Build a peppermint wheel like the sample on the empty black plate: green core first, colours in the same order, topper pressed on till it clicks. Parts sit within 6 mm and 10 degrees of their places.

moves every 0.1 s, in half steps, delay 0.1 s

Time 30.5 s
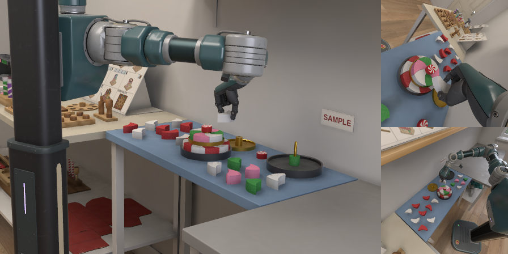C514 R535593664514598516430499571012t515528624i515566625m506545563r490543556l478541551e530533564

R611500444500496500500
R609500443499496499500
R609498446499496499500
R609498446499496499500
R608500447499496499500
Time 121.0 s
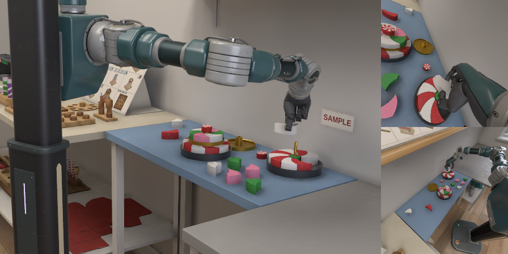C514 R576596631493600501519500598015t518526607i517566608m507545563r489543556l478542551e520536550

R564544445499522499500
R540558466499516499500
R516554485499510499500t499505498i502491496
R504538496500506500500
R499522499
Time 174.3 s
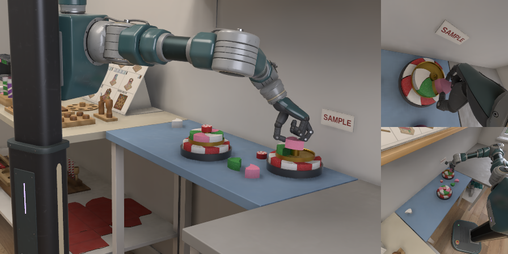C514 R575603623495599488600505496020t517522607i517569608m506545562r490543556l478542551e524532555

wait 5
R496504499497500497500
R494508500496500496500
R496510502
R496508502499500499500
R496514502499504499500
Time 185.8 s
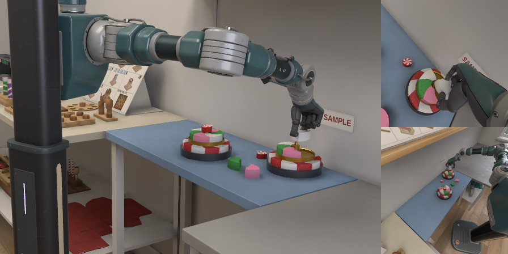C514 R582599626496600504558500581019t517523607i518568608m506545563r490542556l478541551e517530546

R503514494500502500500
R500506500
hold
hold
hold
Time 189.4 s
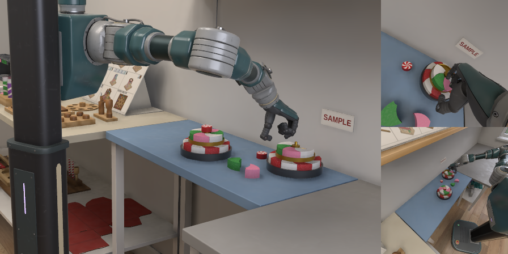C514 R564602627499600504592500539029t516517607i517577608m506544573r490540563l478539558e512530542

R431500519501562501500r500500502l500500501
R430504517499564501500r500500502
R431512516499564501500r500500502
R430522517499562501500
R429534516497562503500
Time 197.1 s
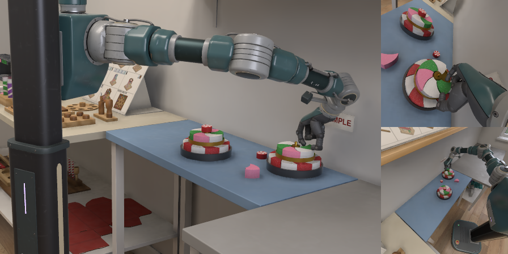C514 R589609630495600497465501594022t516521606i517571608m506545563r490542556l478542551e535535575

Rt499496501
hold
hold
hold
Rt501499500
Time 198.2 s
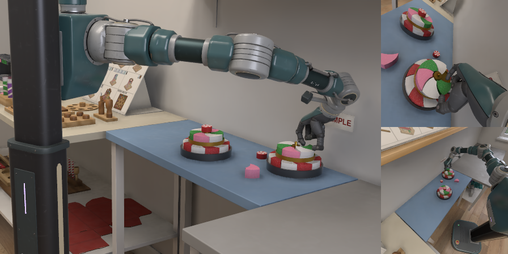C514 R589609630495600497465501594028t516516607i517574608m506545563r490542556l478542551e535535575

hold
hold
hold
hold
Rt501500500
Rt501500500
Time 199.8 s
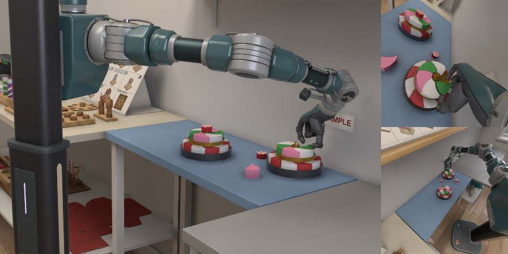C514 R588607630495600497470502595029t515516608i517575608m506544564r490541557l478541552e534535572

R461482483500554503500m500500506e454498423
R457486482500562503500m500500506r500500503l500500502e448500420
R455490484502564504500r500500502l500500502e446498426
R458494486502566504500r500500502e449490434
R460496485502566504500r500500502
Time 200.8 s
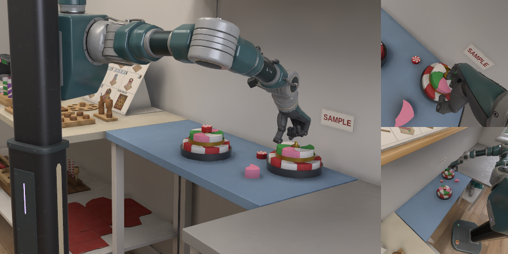C514 R569602622491599508570501571029t516517607i516577608m506544574r490540566l478539559e511525541

R468500490503560503500e477516481
R467500489503564503500m500500501e478520480
R465502487503566503500e482528484
R464502489503566500500
R465506487503566500500
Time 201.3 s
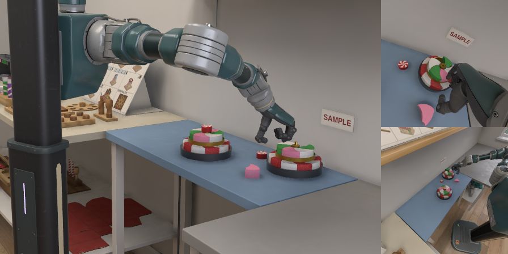C514 R561603620495599515597501523029t516517607i516577608m506544574r490540566l479539560e505528536

R465508487503566500500
R464514489503566500500
R464518489503566500500
R464524489503566500500
R466532490501566499500e550518543
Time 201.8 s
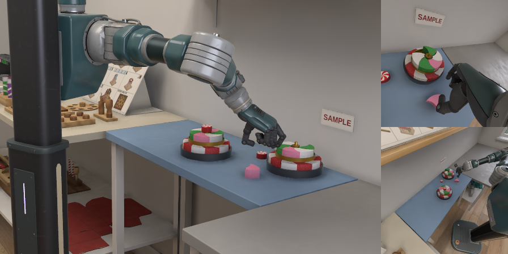C514 R552606616506598518593500464029t516517607i516577608m506544574r490540566l479539560e508533539

R471536493500560500500
R480536495500550500500
R489534498500536500500
R493528499500520500500
R496520499499508501500
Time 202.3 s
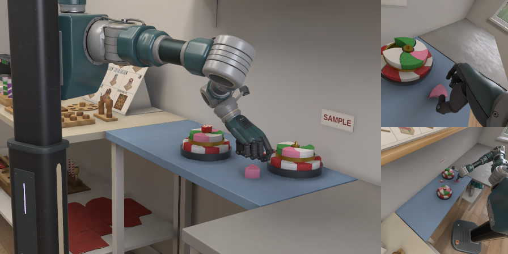C514 R548615615515598515569500428029t516517607i516577608m506544574r490540566l479539560e520536550

R497512500
hold
R497500500500500500500
hold
hold
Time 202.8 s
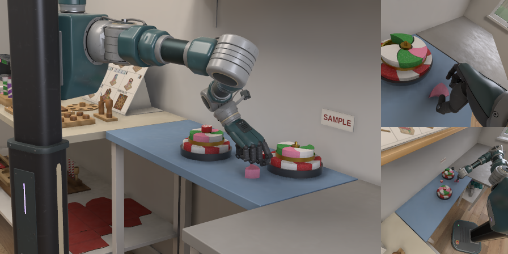C514 R547617614515598514568500427029t516517607i516577608m506544574r490540566l479539560e523536553

hold
R494512503500504500500
R493526505499508499500
R494528503
R499522501t500502500i500497500
R497514500t501505500i501495500
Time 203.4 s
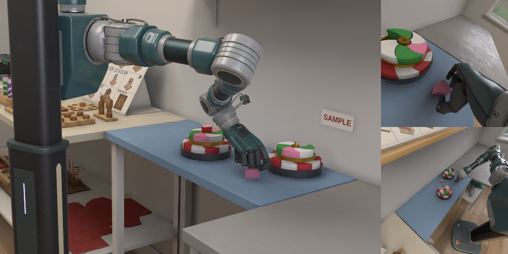C514 R547621615516598513565499424029t516517607i516577608m506544574r490540566l479539560e526535557

R497508500i501495500
R497504500t501504500i501495500
Ri500495500
Rt500502500i500495500
Rt500500499i500499500
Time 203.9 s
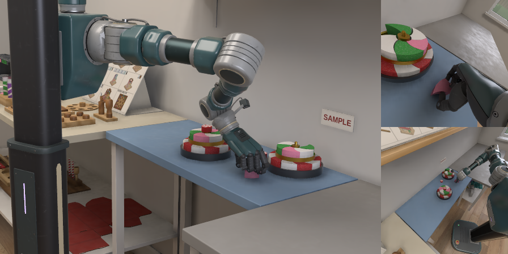C514 R547624615516598513565499424020t517522607i517569608m506544574r490540566l479539560e527535559

Ri501497499m500500499r500500499l500500499
Rt500503499i501495498m500500497r500500497l500500498
Rt500506499i501493497l501500497
Rm500500497r500500497
R499498499t500507498i501491497m500500497r500500497l501500497
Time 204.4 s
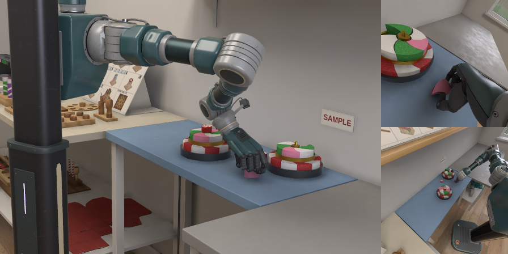C514 R547623615516598513565499424018t517523607i517567608m506544572r490540564l479539558e527535559

R499486499m500500497r500500497
R500470500500498500500t501507497m500500497r500500497l500500498
R501448501500492500500m500500497r500500497l500500498
R503430503500482500500m500500497l500500498
R516414509500472500500t500507497i502490496m500500497r500501498l500501498
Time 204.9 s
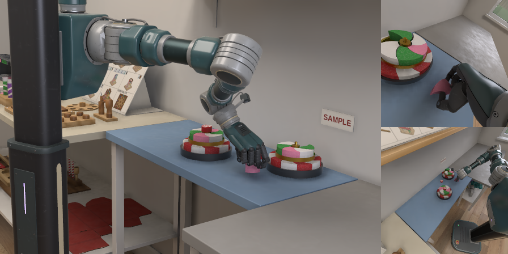C514 R547618615515598513567499426018t517523607i517568608m506544567r490540560l479539554e524535555

R532408518500464500500
R554426533501460499500m500501497r500501498l500501499
R574450546501456499500e493506493
R587474556500456500500e512504511
R593490558501456499500t499507497r499502499l500501499e521502522
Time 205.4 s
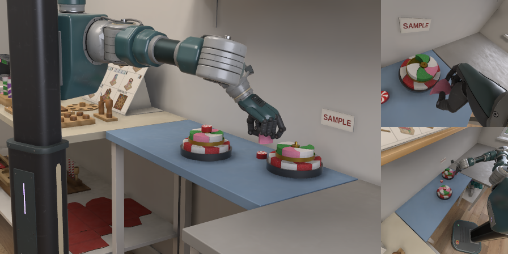C514 R558599622510598518587500451018t518524607i517568609m506545563r490541557l479540552e516535546

R593500558501458499500
R589502557501460499500
R574508549501468499500
R558514537501478499500
R535520524501488499500
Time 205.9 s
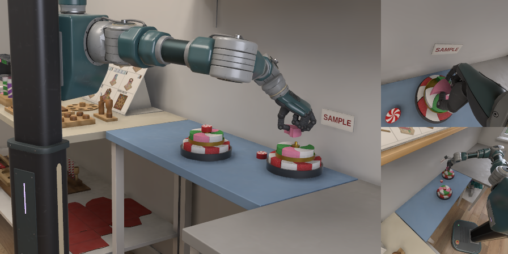C514 R581598636502598521599501485018t517524607i517568609m506545562r490542556l478541551e524535554

R516522512
R503516503
R499508501
R497502500
hold
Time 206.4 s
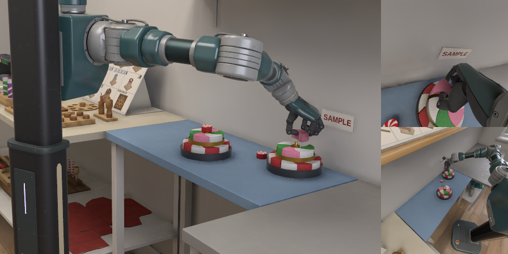C514 R587603639502598521599500490018t517524607i517568609m506545562r490542556l478541551e527534558

hold
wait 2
R496504499497498500500
R494508497496496502500
R494510497
R497508497
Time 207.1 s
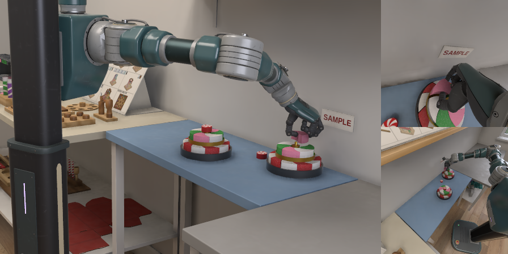C514 R587604639501598520600501491018t517524607i517568609m506545562r490542556l478541551e527534559

R499508499
R497510500
R497514500
R497516500
R497510497499504499500
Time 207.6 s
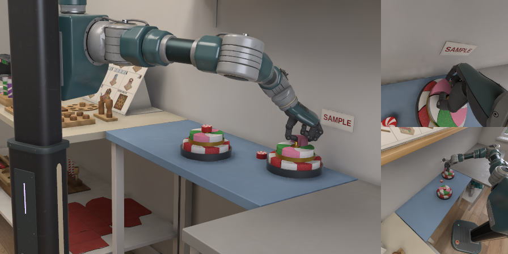C514 R586607639501598519600501492018t517524607i517568609m506545562r490542556l478541551e527534559

R495502493499506499500
hold
R497500497t500505498i501492497
R497502500t500502499i500497499
Rt500499500i500501500
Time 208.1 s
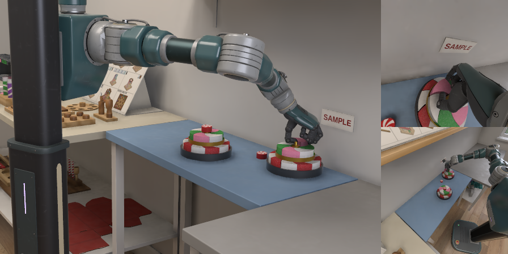C514 R586609638502598519599500489018t517524607i517568609m506545562r490542556l478541551e528534560

Rt500498500
Rt500497500i500502500
Rt500497500i500503500
Rt498495500i499507500m500499502r500499501l500499501
Ri499507500m500499506r500497503l501498503
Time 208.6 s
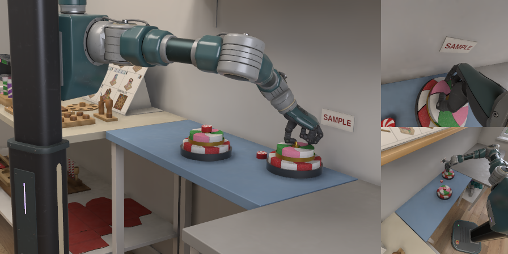C514 R586609638502598519599500489022t517521607i517569608m506545562r490542556l478541551e528534560

Rt499497500i499506499r500499506l501498505
Rt500498500m500500506r500499505
Ri500501500m500500506
Ri500498500r500500502l500500502
Rt501499500i500497500m500500503r500500502
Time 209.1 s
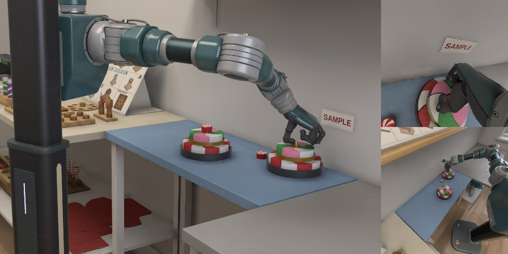C514 R586609638502598519599501489028t516517607i516577607m506544571r490540562l479539556e528534560

Rr500500502l500500502
Ri500499500r500500502
Rt501500500r500500502l501500502
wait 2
R492488503
R485478511500498500500t500497500i500503500
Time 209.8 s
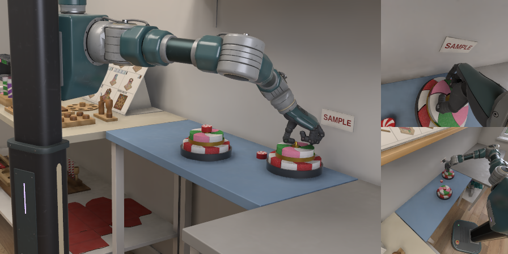C514 R586609638501598519599501489027t517517606i516574608m506544574r490540566l479539560e528534560

R467476527496490499500t500498500
R448482542492482500500t499500500i500502500
R428492558487472499500
R417500567484464499500
R415518569483460498500
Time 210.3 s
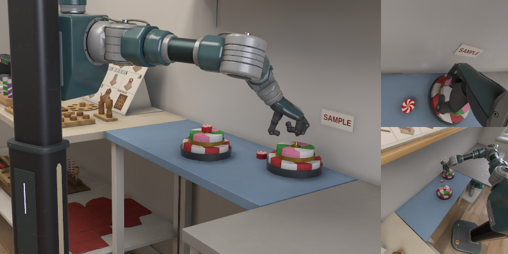C514 R574605648499599512600500505029t516517607i516577608m506544574r490540566l479539560e529534562

R424536563484462496500
R445552545487470496500
R469556525491478498500
R485546508e511502521
R493530502499496501500e506500514
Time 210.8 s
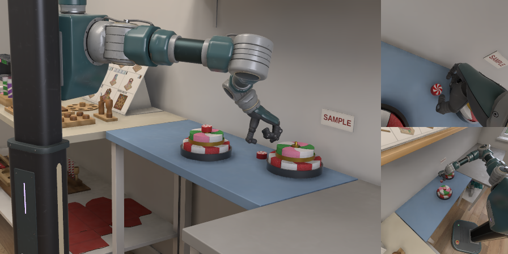C514 R560616660500600500595500532029t516517607i516577608m506544574r490540566l479539560e535536574

R497512500e503498506
R497506500
hold
hold
hold
R500512497501500499500
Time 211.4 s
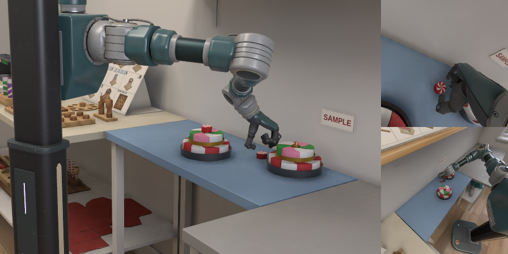C514 R560620660499600500595501532029t516517607i516577608m506544574r490540566l479539560e536536577

R501526496
R500532497
R499528499t500502500i500497500
R497520500t500505500i500495500
R499512499t501505500
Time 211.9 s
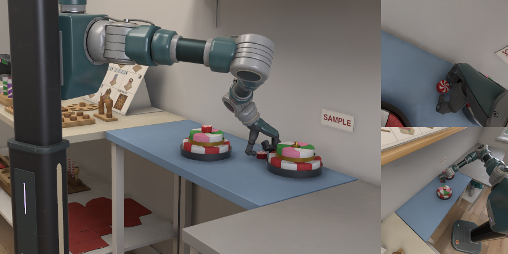C514 R560626660500600500595500532028t516517607i516576608m506544574r490540566l479539560e537537578

Rt501504500i501495500
Ri501495500
Ri500495500
Rt500501499i500495500
Ri500499499
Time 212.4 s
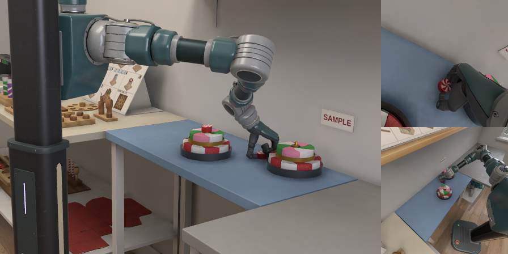C514 R560627660500600500595500532019t517522607i517569608m506544574r490540566l479539560e537537579

Rt500505498i501496498m500500498r500500498l500500498
Rt500508498i501493497m500500497r500500497l500500497
Rt500508498i501492497m500500497r500500497l501500497
R497496500t501509498i502490497m500500497r500500497l501501497
R497486500m500500497r500500497
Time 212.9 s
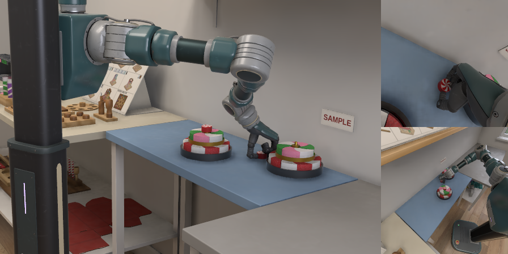C514 R560627659500600500595500532017t517524606i517568607m507544571r490540563l479539557e537537579

R499470499501496501500t501509497m500500497r500500497l500500498
R498450496501488501500m500500497r500500497l500500498
R501432493500478500500
R508416483500468500500m500500497r500501497l500501498
R520410469500458500500
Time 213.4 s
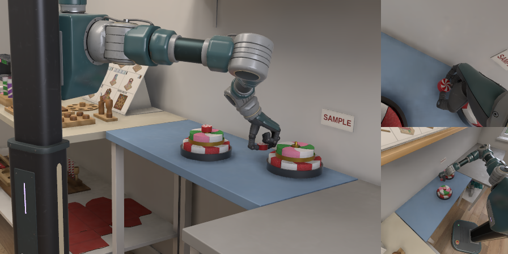C514 R561618659499600500592501540016t517524607i518568608m507544567r490540559l479540553e535535573

R535422450500450500500m500500497l500501498
R547442434500448500500e447504425
R555468425500450500500m500501498r500501499l500501499
R556488424500454500500
R551500430500462500500
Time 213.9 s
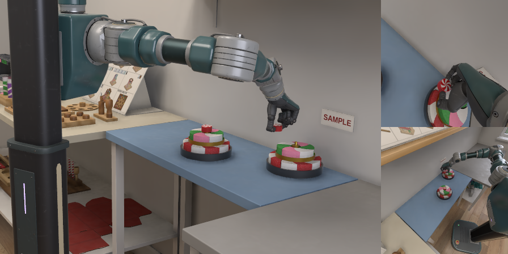C514 R571601645498600500567501574017t517525607i518568608m507544563r490541557l478541551e523535553

R541502443500472500500r499502499
R527504462500484500500
R514506475500492500500
R505506488
R501504496
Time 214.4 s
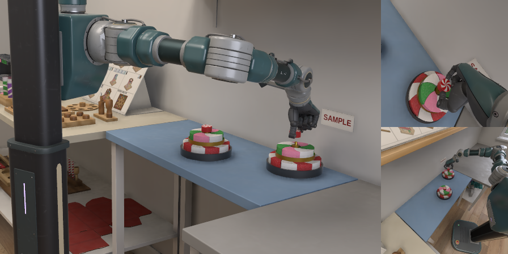C514 R580602632498600500550501587017t517525607i518568608m507545562r490543556l478542551e520534550

R497502500
hold
hold
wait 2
R496504499501500499500
R497510497503500497500
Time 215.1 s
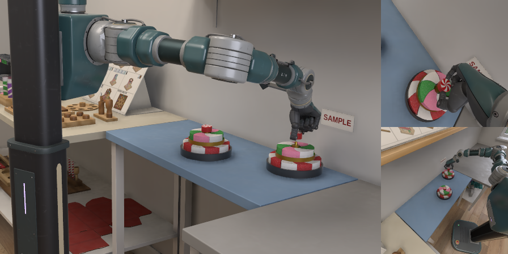C514 R581603632498600500550501587017t517525607i518568608m507545562r490543556l478542551e520534550

R497510497
R499508499
R497508500
R497510500
R497510500
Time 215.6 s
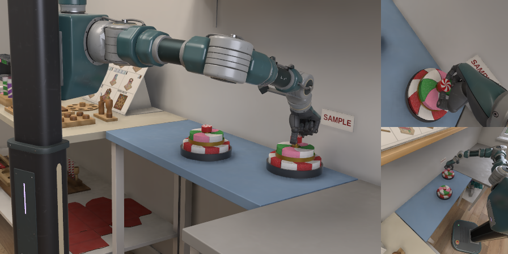C514 R581606631499600501550500587017t517525607i518568608m507545562r490543556l478542551e520534549

R497508500
R497504500
hold
hold
R497500500t502511496i502488494m500500501
R497502500t502517493i503482490r500500501e499506499
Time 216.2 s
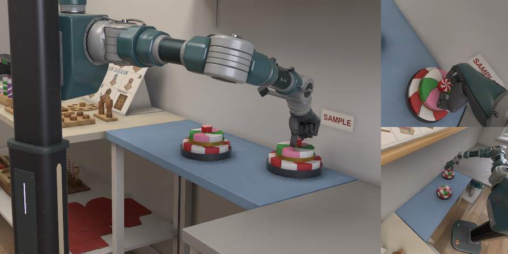C514 R581607631499600501550500587017t517525607i518568608m507545562r490543556l478542551e520534550

R497508500t502519492i503480489e500510503
R496514499t502521492i503479489e503506503
R497518500
R496524499i502479489r500500499
R493522499
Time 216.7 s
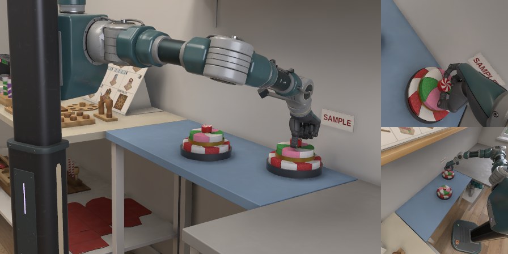C514 R581608631500600502550499587015t514526606i527565606m507545563r490543556l478542551e520535550

R494522497t508519494i495482492
hold
Rt505519493
hold
hold
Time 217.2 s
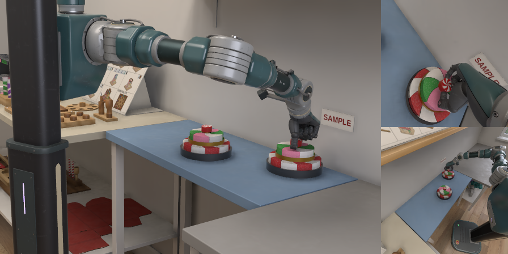C514 R581609631500600502549498587015t515526605i520566606m507545563r490543556l478542551e521535551

R496522499
R496524499
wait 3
R497516497t503515495i500485494
R497508497t503511497i499488496m500500499
R497502497t503508499i499490498m500500499
R497496497t502507499i500491498
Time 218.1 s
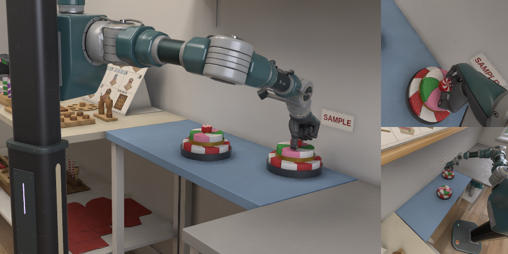C514 R581609631499600502549499587015t515526605i518567606m507545563r490543556l478542551e521535550

R497492500t502505499i501492498
R497490500i501492497
R497490500t501504498i501493498
R497488500m500500501
Rt500504498i501494497
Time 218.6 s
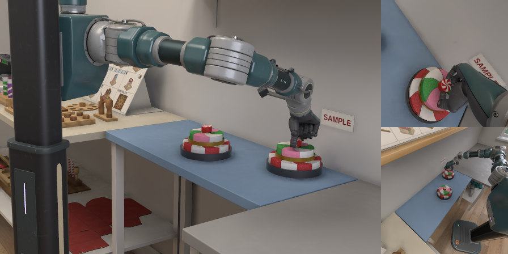C514 R581608631499600501549500587017t516525607i517568608m507545562r490543556l478542551e520535550

Rt500503498r500500501l500500501
Rm500499501
Ri501494497m500499502
Rr500499501l501499501
hold
Rt500502498i501496498
Rt500501499i500498499r500501500l500501500
Rt500499500i500501500r500501499
Rt500498500i500501500
